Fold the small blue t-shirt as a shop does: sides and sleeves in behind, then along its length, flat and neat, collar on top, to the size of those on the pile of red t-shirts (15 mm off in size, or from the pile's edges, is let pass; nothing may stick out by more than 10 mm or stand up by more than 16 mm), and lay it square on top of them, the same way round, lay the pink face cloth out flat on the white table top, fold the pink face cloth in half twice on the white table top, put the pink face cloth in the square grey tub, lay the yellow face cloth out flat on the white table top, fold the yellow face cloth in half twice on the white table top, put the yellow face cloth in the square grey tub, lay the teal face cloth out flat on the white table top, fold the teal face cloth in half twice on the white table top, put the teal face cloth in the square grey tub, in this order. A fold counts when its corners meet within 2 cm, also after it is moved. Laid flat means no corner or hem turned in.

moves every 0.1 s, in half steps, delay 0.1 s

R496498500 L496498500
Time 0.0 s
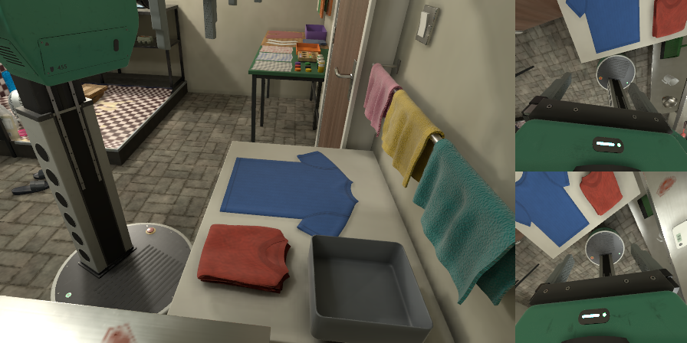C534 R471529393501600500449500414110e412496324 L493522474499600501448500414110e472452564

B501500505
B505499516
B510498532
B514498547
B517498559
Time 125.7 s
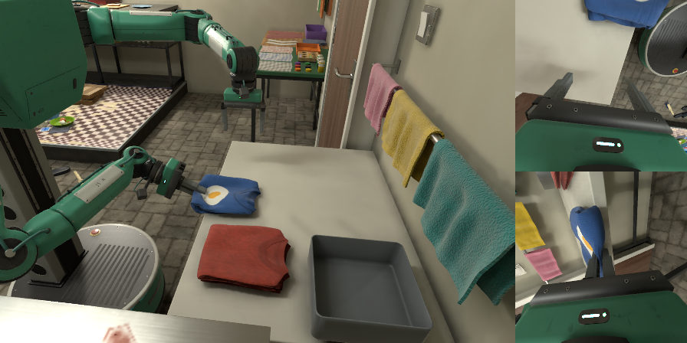C534 R466641429591541490459591504007e379622349 L491611472501600500401501511105e447547553

L486502415e517500431
R498498500 L486502417500500498500e515500429
L486502419500500496500
L487500425
L485502433
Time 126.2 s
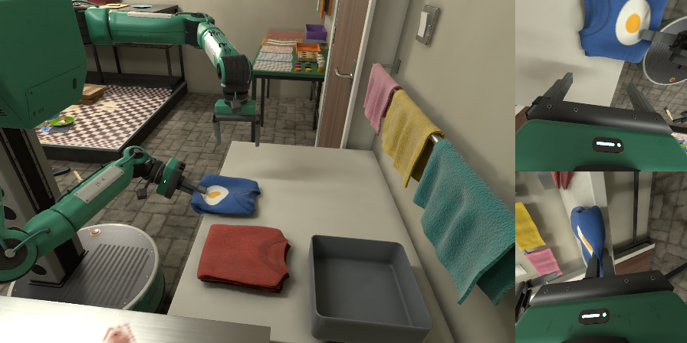C534 R466641429591541490459591504007e379621349 L488613448504600500401504511105e451547535

L489500444500500498500
L492500456
L495500476
hold
L498498502
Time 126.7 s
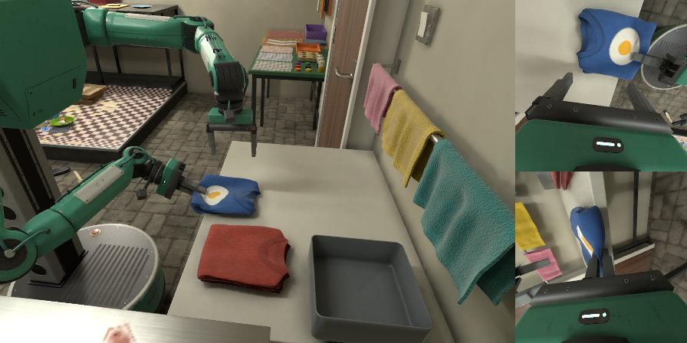C534 R466641429591541490459591504007e379621349 L486613436504600500401504511105e452549523

hold
hold
hold
L498498502
L498498504
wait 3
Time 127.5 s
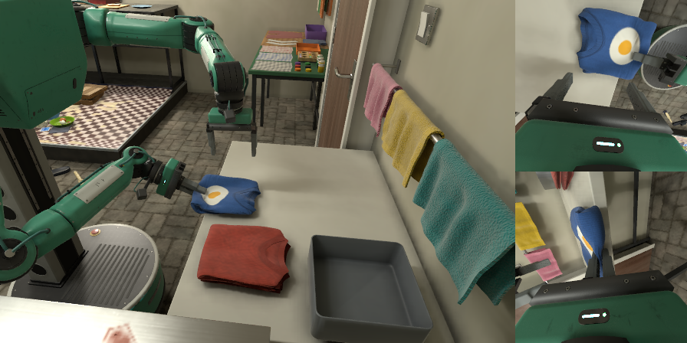C534 R466641429591541490459591504007e379621349 L486613436504600500401504511105e452549524

R498498500500500500507
R496498502e490508506
Re488512509
hold
R498498500500500498514
R496500500e488508507
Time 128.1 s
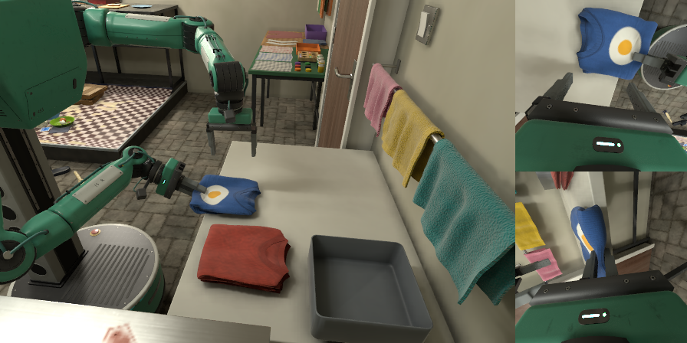C534 R466641429591541490459591504014e377623349 L486613436504600500401504511105e452549524

R492500502500500500514e480514511
R490498504e480516511
R486498505500500500510e482514511
R482496505500500502500e480514511
R474490509500500506500e475518515
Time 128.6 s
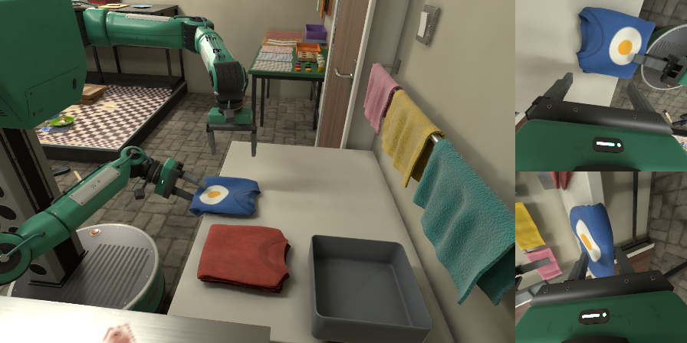C534 R464641429591541491459591505051e373626351 L486613436504600500401504511105e452549524

R465486514500500508500e467524524
R457480516500500510500e459530534
R451470516501500514500e452534544
R451462516499500518500e466528548
R455454514497498522500e498516538
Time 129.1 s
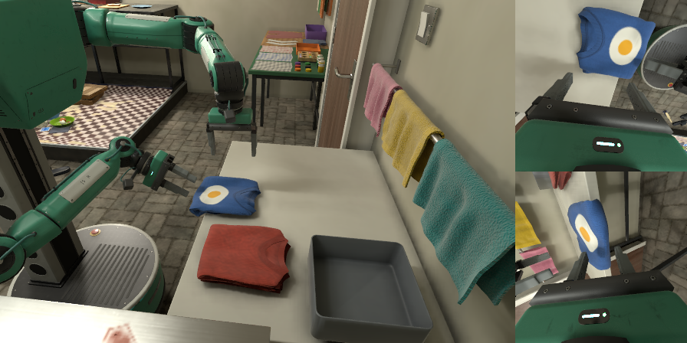C534 R455637432587549491451587505052e363633358 L486613436504600500401504511105e452549524

R462450512493494522500e527504527
R472448507487490523500e543496520
R480460503489490517500e539494514
R490480502494494508500e520496507
hold
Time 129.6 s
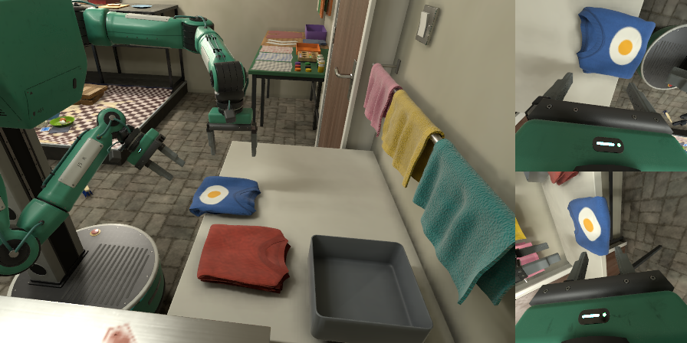C534 R446626435577564492436577496052e368634365 L486613436504600500401504511105e452549524

R498498500
hold
R498494500 L498494502e500494498
R500482500e502482500 L498480502e500478498
R498464500e504468502 L498462500e500464498
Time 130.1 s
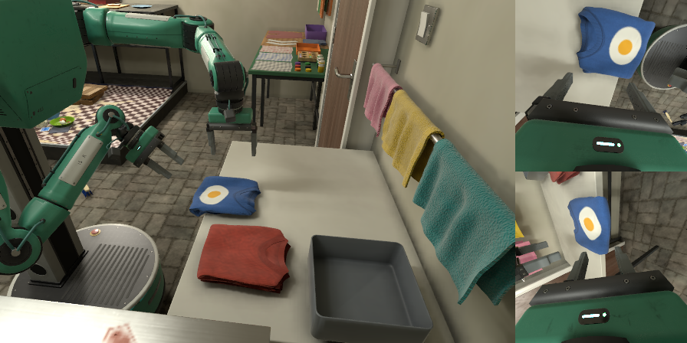C534 R445625435576565492435576495052e368634365 L486613437504600500401504511105e452548524

R498452500e506460504 L498450500e500458498
R498446500e506458506 L498446500e500456500
R498454502e504460504 L498454500e500460500
R498460502e502460500 L498462500e500464498
R498472500e496460496 L498474500e500470498
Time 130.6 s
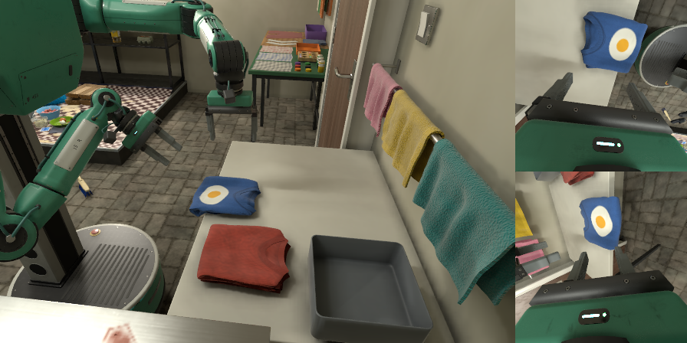C534 R445613435576565492435576495052e369624366 L486600436505600500401505511105e452537524

Re496474496
R498498500
hold
L498496502
hold
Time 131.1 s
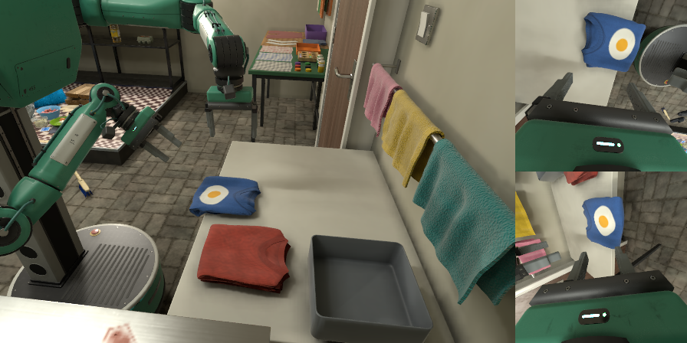C534 R445610435576564492435576495052e368619365 L486599436504600500401504511105e452533523

R498496502498500500500 L496496502500500498500
R498496500494496500500 L496498504
R498496498490492502500 L494500508498500496500
R498496496488488503500 L492500510498500496500
R498494498488488503500 L491500512500500496500
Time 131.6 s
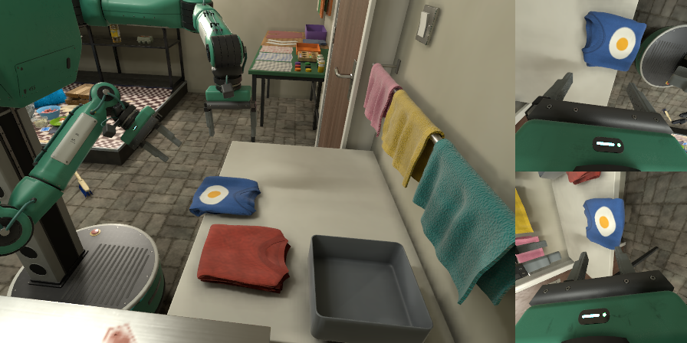C534 R445610434576565492435575488052e369619365 L485599438506600499401506511105e452533525

R498494498486486503500 L489500513500500494500
R498494496484486503500 L489500515500500494500
R498494496484484503500 L489502515500500494500
R496494496482484503500e521482479 L489502515500500494495
R496496496482482503500 L489502515500500494500
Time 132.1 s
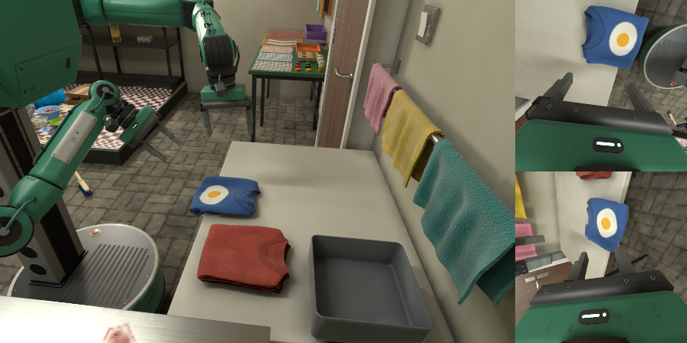C534 R445609433575566493436570470052e373616361 L483599441511599499401511511105e451533530

R498496496480482503500 L489502517500500494500
R498496498478480503500 L487504517500500492500
R498494498478480503500 L487504519498500492500
R498494498478480505500 L485504519498500492500
R498496498478478505504e527476481 L485504517500500492496
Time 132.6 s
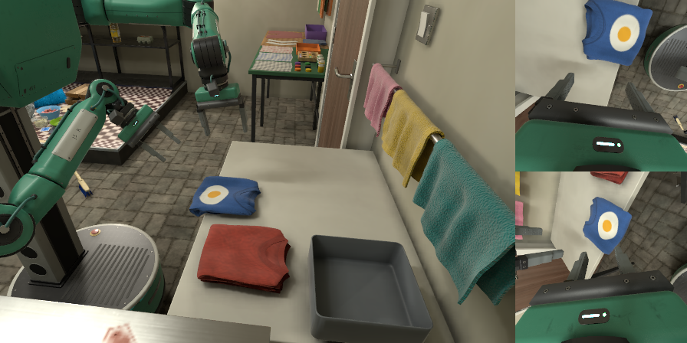C534 R445608432574566493441560446052e378611356 L480601445518598498402518510100e451532536

R498496498476478505500 L485504517500500492500
R498496496476476503500 L485504517500500492500
R496496498474476503500 L485506519500500492500
R496498498474476505500 L483506519500500492500
R498498500474476505500 L481506519500500492500
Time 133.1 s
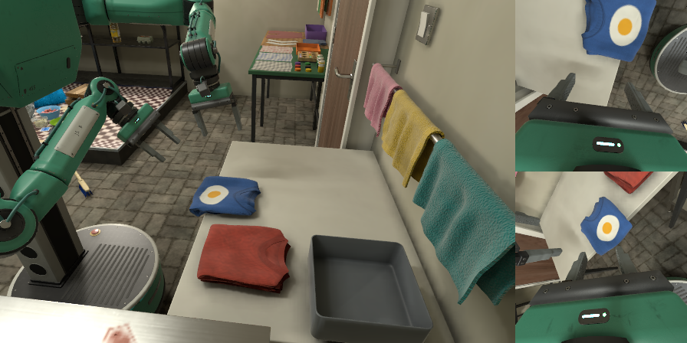C534 R445608431573568493453543423056e384606352 L477602450525597497404525510096e450533541

R498498500474476505500e529472485 L483506519500500490495
R498496500472474505500 L485506519500500490500
R498496500472474505500 L483508519500500490500
R498498500472474505500 L483508519498500490500
R498498500472474505500 L481508517498500490500e495500518
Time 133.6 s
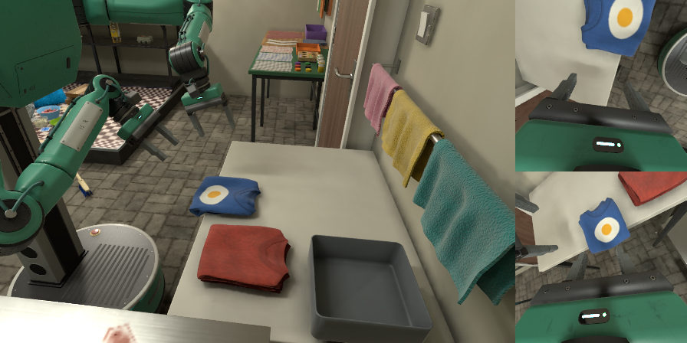C534 R445607431571570493471520406056e391599348 L473605455534594497406534510091e448533547

R498498500472474505500 L481508515500500490500
R498500500472474503505 L481508515500500490494
R498500500470474503500 L481510517500500490500
R498500500470474501500 L483508515500500490500
R498500502470474499500e530474497 L481510515499500488500
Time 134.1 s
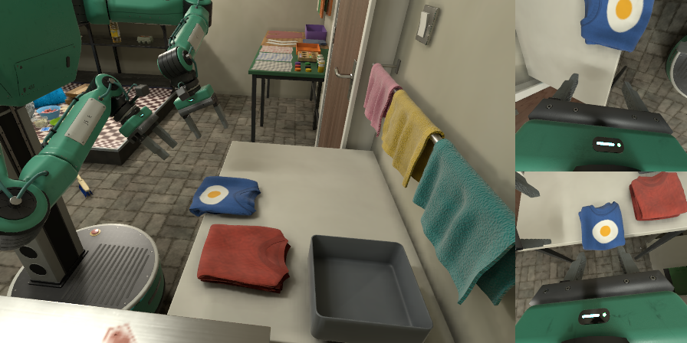C534 R445607431571570491494493400061e397592347 L468607459542591495410542510085e447534551

R500502502470474499500 L481510515499500488500
R500504504470474499500 L481510515499500486500
R498504506470476499500 L483508513499500486500
R496506506472476501500 L481510513497500486500
R498506506472476501505 L481510513497500486495e496512504
